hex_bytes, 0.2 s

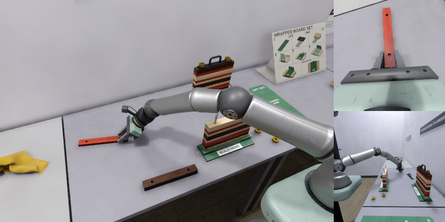R -217 759 650, -70 71 -9, -13 0 99, 29. Camera 777, 0 68 74, 100 1 0

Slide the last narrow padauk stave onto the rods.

8208037DE800800800FCF
